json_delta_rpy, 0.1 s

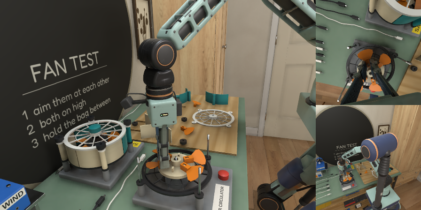R 492 309 104, 1 -1 -100, 51 -86 1, 13. Base. Camera 321 748 442, 35 -87 -36, -94 -35 -6

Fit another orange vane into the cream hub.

{"arm": {"grip": 0.21}}
